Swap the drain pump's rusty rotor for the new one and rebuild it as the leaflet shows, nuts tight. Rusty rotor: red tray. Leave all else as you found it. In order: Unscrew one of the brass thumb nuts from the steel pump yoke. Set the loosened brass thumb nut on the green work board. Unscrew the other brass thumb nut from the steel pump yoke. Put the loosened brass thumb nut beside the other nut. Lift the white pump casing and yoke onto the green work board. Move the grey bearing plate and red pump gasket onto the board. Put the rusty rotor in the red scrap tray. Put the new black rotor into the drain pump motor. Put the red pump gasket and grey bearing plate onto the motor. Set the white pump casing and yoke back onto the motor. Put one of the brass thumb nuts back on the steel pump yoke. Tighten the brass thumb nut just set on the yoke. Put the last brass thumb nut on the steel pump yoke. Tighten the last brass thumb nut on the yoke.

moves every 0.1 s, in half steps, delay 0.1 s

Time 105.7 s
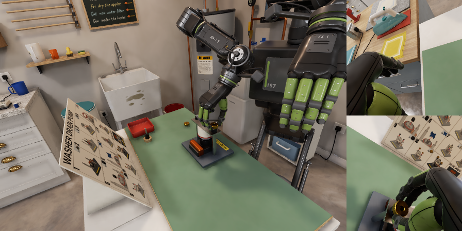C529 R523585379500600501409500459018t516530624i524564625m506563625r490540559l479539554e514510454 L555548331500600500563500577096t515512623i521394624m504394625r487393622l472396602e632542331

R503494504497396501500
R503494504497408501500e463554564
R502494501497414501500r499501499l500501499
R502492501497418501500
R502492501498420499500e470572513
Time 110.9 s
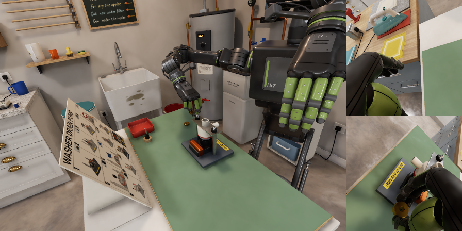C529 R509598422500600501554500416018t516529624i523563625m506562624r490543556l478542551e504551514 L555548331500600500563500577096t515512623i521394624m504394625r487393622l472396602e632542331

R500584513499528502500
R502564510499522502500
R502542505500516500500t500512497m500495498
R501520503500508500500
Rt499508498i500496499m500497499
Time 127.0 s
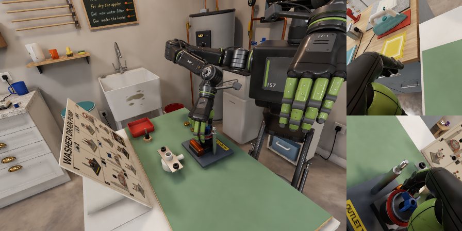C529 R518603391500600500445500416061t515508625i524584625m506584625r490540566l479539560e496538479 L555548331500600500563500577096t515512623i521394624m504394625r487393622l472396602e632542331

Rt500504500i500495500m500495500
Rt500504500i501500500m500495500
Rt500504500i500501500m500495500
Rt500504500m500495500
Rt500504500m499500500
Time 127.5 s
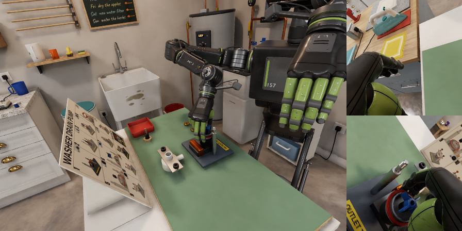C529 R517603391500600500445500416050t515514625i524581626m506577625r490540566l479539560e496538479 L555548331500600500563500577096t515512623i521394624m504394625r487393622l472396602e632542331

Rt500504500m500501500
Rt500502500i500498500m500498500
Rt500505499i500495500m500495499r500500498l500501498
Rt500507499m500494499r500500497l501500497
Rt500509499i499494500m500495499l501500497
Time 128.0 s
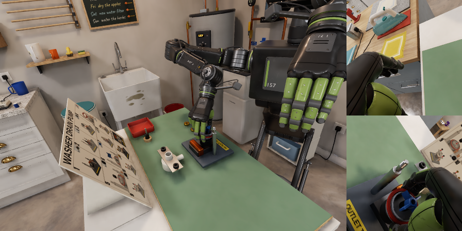C529 R518603391500600500445500416045t515517625i524580626m506574625r490540566l479539559e496538479 L555548331500600500563500577096t515512623i521394624m504394625r487393622l472396602e632542331

Ri499494499r500500497l501501497
Rr500500497l501500497
Rt501508499r500500497l500500498
Rt501509499i500496500r500500497l500500498
hold
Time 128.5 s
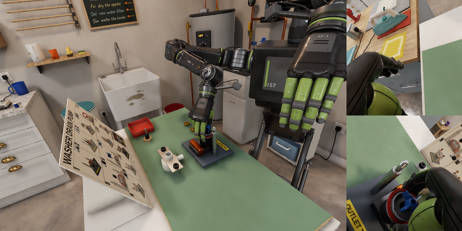C529 R518603391500600500445500416042t515518624i523578625m506572625r490540560l479539554e496538479 L555548331500600500563500577096t515512623i521394624m504394625r487393622l472396602e632542331

R502494501r500501497l500501498
R502482501
R503468499
R502454501t501508499r499501499l500501499
R504444502
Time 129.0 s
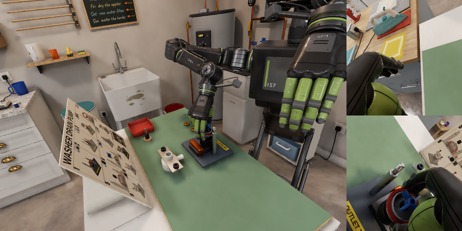C529 R517600391500600500445500416042t515518624i524578625m506572625r491541557l479540552e496537480 L555548331500600500563500577096t515512623i521394624m504394625r487393622l472396602e632542331

R501436503
R497432505r500501499l500501499e510472515
R492438511
R482452520
R467472532
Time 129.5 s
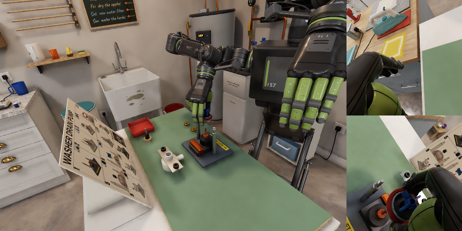C529 R516583393500600500445500416042t515518624i524578625m506572625r490542556l478542551e499532486 L555547331500600500563500577096t515512623i521394624m504394625r487393622l472396602e632542331

R454484543
R444494554
R437498559
R437506562
R443514556
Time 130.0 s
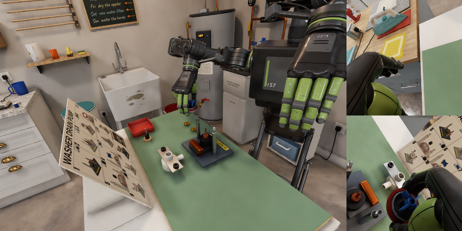C529 R501581406501600500445500416042t515518624i524578625m506572625r490542556l478542551e501543504 L555548331500600500563500577096t515512623i521394624m504394625r487393622l472396602e632542331

R454532543
R467550532501500503500
R479568523
R485582515
R490588510
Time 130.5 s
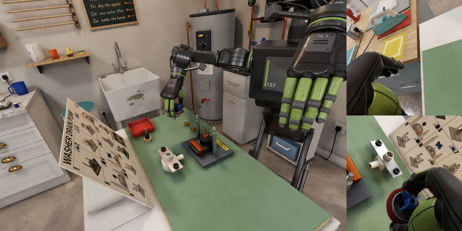C529 R491592415500600501446501416042t515518624i524578625m506572625r490542556l478542551e503551512 L555548331500600500563500577096t515512623i521394624m504394625r487393622l472396602e632542331

R493582510
R495572509
R495558509
R497542505
R498526504
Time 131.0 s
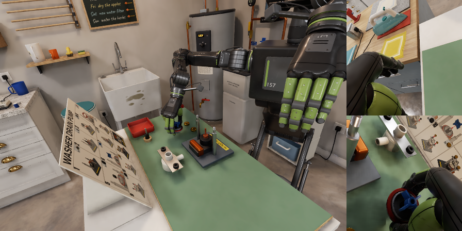C529 R489613418500600501446501416042t515518624i524578625m506572625r490542556l478542551e504556515 L555548331500600500563500577096t515512623i521394624m504394625r487393622l472396602e632542331

R502510501
hold
hold
R502498501
Rt502508499r500501500
R502502501
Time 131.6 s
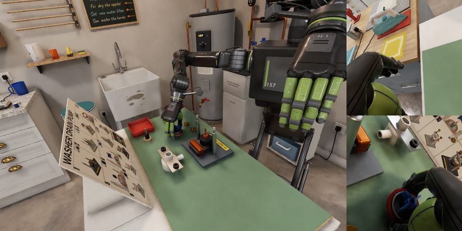C529 R488617418500600501446500416042t515518624i524578625m506572625r490542556l478542551e504557515 L555548331500600500563500577096t515512623i521394624m504394625r487393622l472396602e632542331

R503506499
R503508499
R503506499
R502498501
hold
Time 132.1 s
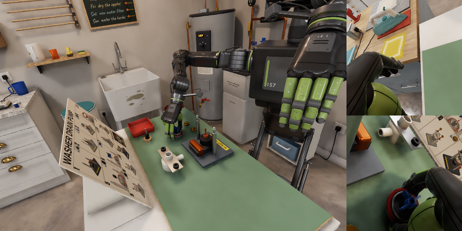C529 R488619418500600501446500416042t516518624i524578625m506572625r490543556l478542551e504557514 L555547331500600500563500577096t515512623i521394624m504394625r487393622l472396602e632542331

hold
hold
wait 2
R504498500500504500500t499507499
Rt500503500i500498500m500499500
R503498499499498502500t501499500i500501500m500501500
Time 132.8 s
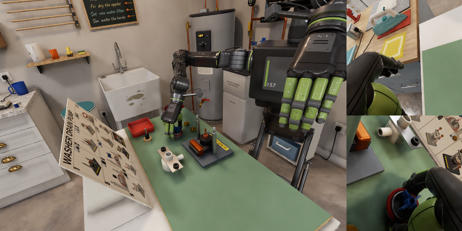C529 R488619418500600501445501417041t516518624i524578625m506572625r490543556l478542551e504557514 L555548331500600500563500577096t515512623i521394624m504394625r487393622l472396602e632542331

R502496501499494502500t501497500i500503500m500503500
Rt501495500i500504500m500504500
R504494502500502500500t500488500i500511500m500514500r500499502l500499501
R504480500t499490500i500509500r500500504l501498505
R504458497t499494500i500503500r500499503l500498504
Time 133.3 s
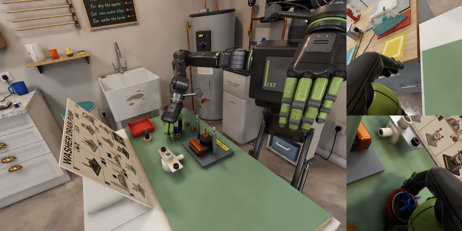C529 R488619418500600501446500416054t516512624i524585626m506579625r490543556l478542551e504557515 L555548331500600500563500577096t515512623i521394624m504394625r487393622l472396602e632542331

R505434498r500498506l501498504
R508414498i500498500r500498505l501498503
R510402494r500500503l501499503
R515400490r500500502
R520404484r500500502l500500501
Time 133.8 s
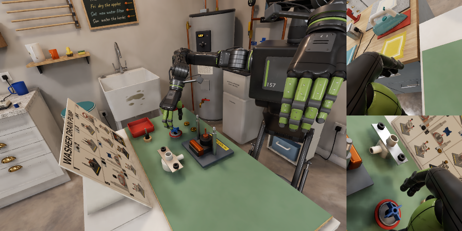C529 R489601417500600500445500416066t516506624i524588626m506587625r490541564l479538557e504555515 L555547331500600500563500577096t515512623i521394624m504394625r487393622l472396602e632542331

R528412477l500500501
R543436462e483456459
R560460448l500501501
R572480439
R577494432
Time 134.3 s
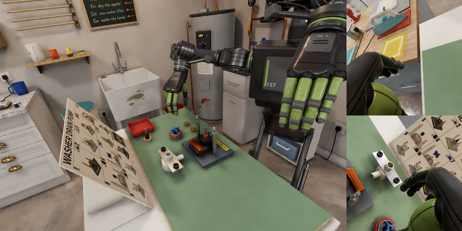C529 R498581409499600500445500416066t516506624i524588626m506587625r490541566l479539559e501545505 L555547331500600500563500577096t515512623i521394624m504394625r487393622l472396602e632542331

R573504435e487458418
R566506440499498497500e493462424
R554508454
R537510470
R518506487
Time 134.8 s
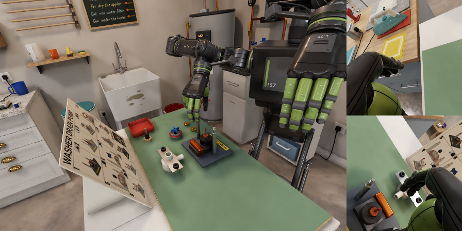C529 R515582393500600501445501416066t516506624i524588626m506587625r490541566l479539559e498535485 L555548331500600500563500577096t515512623i521394624m504394625r487393622l472396602e632542331

R506500497
hold
hold
R502512501t499506500i500495500m500494500
R502528501t499512500i500489500m500488500
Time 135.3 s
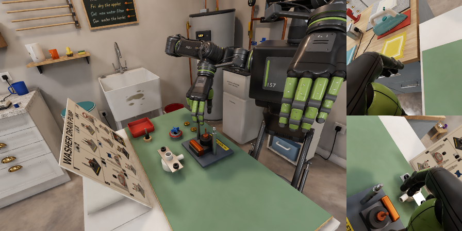C529 R517583391500600500446500416066t516506624i524588626m506587625r490541566l479539559e497534482 L555547331500600500563500577096t515512623i521394624m504394625r487393622l472396602e632542331

R502548501t500511500i500489500m500488500
R502560501t500510500i500488500m500488500
R504562502t500510500i500494500m500495500
R504556502t500504500i500494500m500495500e496516491
R502540501t500503500i500496500e498512492
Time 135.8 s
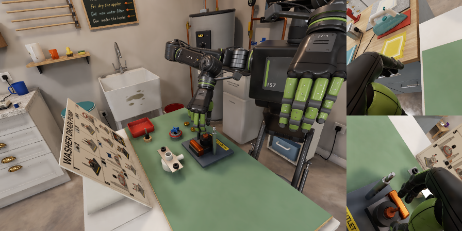C529 R517598391500600500446501416034t515522625i524572626m506571625r490541566l479539559e495541480 L555548331500600500563500577096t515512623i521394624m504394625r487393622l472396602e632542331

R504526502t500502499
R504512500t501507498i499496499m500496499r500500498l500500498
Rt500502500i500498500m500499500r500499500l501500500
Rt500505499i500497499m500497499r500500499l500500499
R502498501t500498501i500502500m500502500r500500501l500500501
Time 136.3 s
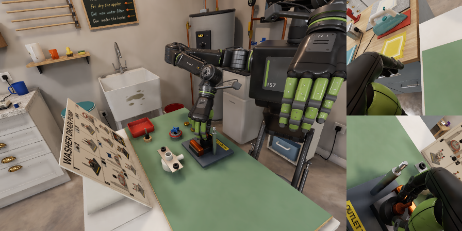C529 R517603391500600500446500416024t515527624i524566625m506567625r490540565l479539559e495542480 L555548331500600500563500577096t515512623i521394624m504394625r487393622l472396602e632542331

Ri500502500
Rt500497501m500502501
hold
R501498503
hold
hold
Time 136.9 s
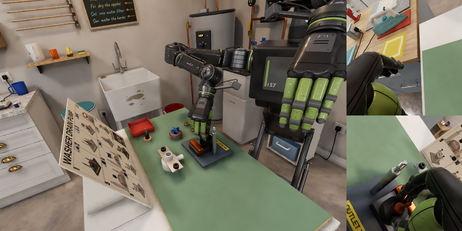C529 R517603391500600500446500416028t515526624i524568625m506569625r490540566l478539559e495542480 L555548331500600500563500577096t515512623i521394624m504394625r487393622l472396602e632542331

hold
Rt500506500i500496500m500495500
hold
Ri500496500m500494500
Rt500504500i500496500m500494500
Rt500504500i500496500m500494500
Rt500504500i500495500m500499500
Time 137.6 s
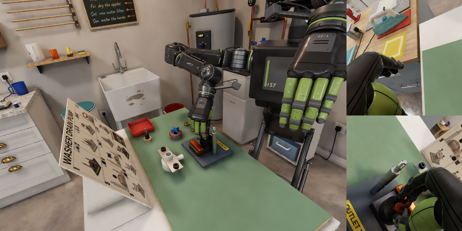C529 R517603391500600500446500416016t515532625i524563625m506562626r490540566l478539559e495542480 L555548331500600500563500577096t515512623i521394624m504394625r487393622l472396602e632542331

Rt500503499i500499500m500498499
Rt501507498i499497499m500496498r500500498l500500499
Rt501510497i499496498m500494497r500500497l501500497
Rt501509497i499495498
Rt501509497i499493498m499492497r500500497l501501497
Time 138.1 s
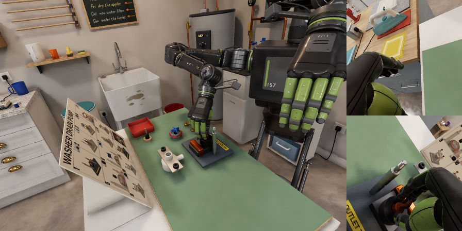C529 R517603391500600500446500416013t515534624i524563626m506561626r490540564l479539558e495542480 L555548331500600500563500577096t515512623i521394624m504394625r487393622l472396602e632542331

Rr500500497
Rl500500498
Rr500500497l500500498
hold
Rr500501497l500501498
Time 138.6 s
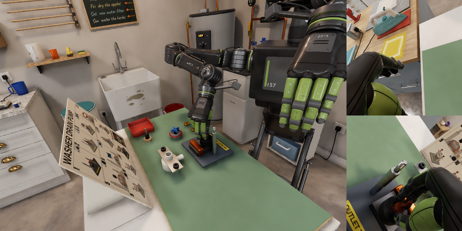C529 R517603391500600500446500416011t515535624i524562626m506560626r491540560l479540554e495542480 L555548331500600500563500577096t515512623i521394624m504394625r487393622l472396602e632542331

hold
R504486502
R504466502r499501499l500501499
R502438501
R498418504t502507498m501499499r499501499l500501499
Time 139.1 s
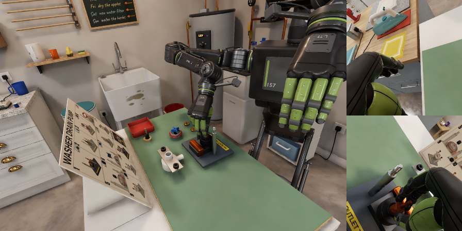C529 R517599391500600500446500416010t515535624i524562626m505557625r490542557l478541552e495541480 L555548331500600500563500577096t515512623i521394624m504394625r487393622l472396602e632542331

R487414511t501508498r500501499
R472420519t501509498i499492498e512478533
R453442532
R430470546m500498499
R415490557499500502500t502509497
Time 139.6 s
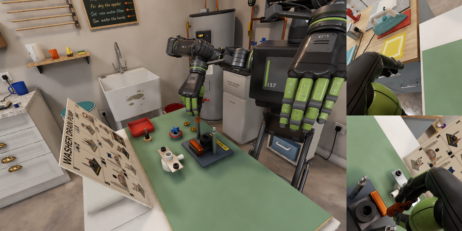C529 R509581396501600500446500416010t515535624i525562626m506558625r490543556l478542551e498537489 L555548331500600500563500577096t515512623i521394624m504394625r487393622l472396602e632542331

R410496563
R409496564
R410496563
R409498560501502503500
R409502560
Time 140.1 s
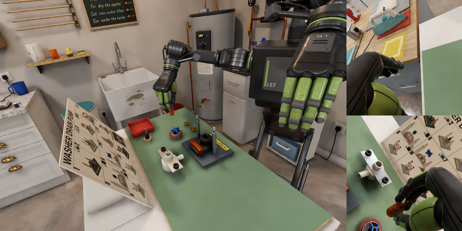C529 R484580413501600500446500416010t515535624i525562626m506557625r490543556l478542551e501548507 L555547331500600500563500577096t515512623i521394624m504394625r487393622l472396602e632542331

R411510561
R412522562
R417538558
R422552553
R429560548
